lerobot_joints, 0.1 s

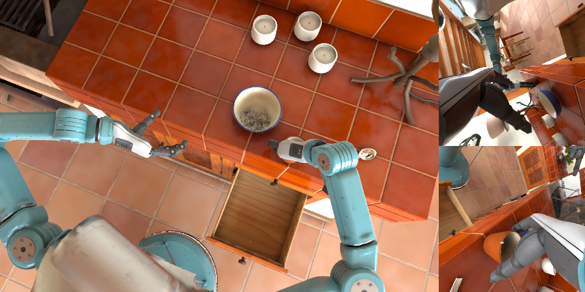R joints 115 55 -84 90 109 -75 -71, 599 -263 945, 39 -15 -91, -13 97 -21, 96, tips 16 -12 123, 21 104 125, 4 106 125. L joints 117 59 -75 129 104 -35 -67, 489 60 1082, 79 -45 -42, 50 87 0, 95, tips 15 8 124, 21 -102 126, 5 -102 126. Torso joints 156. Camera 305 -156 1857, 24 10 -97, 37 -93 -1
{"right_j1.pos": 114.9, "right_j2.pos": 54.6, "right_j3.pos": -84.3, "right_j4.pos": 90.1, "right_j5.pos": 109.4, "right_j6.pos": -74.5, "right_j7.pos": -70.9, "right_grip.pos": 100, "right_thumb_x.pos": 15.6, "right_thumb_y.pos": -12.5, "right_thumb_z.pos": 122.8, "right_index_x.pos": 21.2, "right_index_y.pos": 104.3, "right_index_z.pos": 124.7, "right_middle_x.pos": 4.0, "right_middle_y.pos": 106.3, "right_middle_z.pos": 125.5, "left_j1.pos": 117.3, "left_j2.pos": 58.8, "left_j3.pos": -74.7, "left_j4.pos": 129.0, "left_j5.pos": 104.0, "left_j6.pos": -35.1, "left_j7.pos": -67.1, "left_grip.pos": 99, "left_thumb_x.pos": 14.7, "left_thumb_y.pos": 7.7, "left_thumb_z.pos": 124.4, "left_index_x.pos": 21.4, "left_index_y.pos": -101.7, "left_index_z.pos": 125.6, "left_middle_x.pos": 4.6, "left_middle_y.pos": -102.2, "left_middle_z.pos": 125.6, "t1.pos": 156.2}

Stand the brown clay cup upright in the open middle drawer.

{"right_j1.pos": 113.6, "right_j2.pos": 54.8, "right_j3.pos": -84.4, "right_j4.pos": 90.5, "right_j5.pos": 108.8, "right_j6.pos": -73.4, "right_j7.pos": -71.2, "right_grip.pos": 100, "right_thumb_x.pos": 15.7, "right_thumb_y.pos": -12.6, "right_thumb_z.pos": 122.8, "right_index_x.pos": 21.4, "right_index_y.pos": 106.0, "right_index_z.pos": 124.0, "right_middle_x.pos": 3.7, "right_middle_y.pos": 106.7, "right_middle_z.pos": 124.8, "left_j1.pos": 117.3, "left_j2.pos": 58.8, "left_j3.pos": -74.6, "left_j4.pos": 129.1, "left_j5.pos": 104.0, "left_j6.pos": -35.1, "left_j7.pos": -67.1, "left_grip.pos": 99, "left_thumb_x.pos": 14.7, "left_thumb_y.pos": 7.9, "left_thumb_z.pos": 124.6, "left_index_x.pos": 21.3, "left_index_y.pos": -102.2, "left_index_z.pos": 125.5, "left_middle_x.pos": 4.7, "left_middle_y.pos": -102.6, "left_middle_z.pos": 125.4, "t1.pos": 156.2}
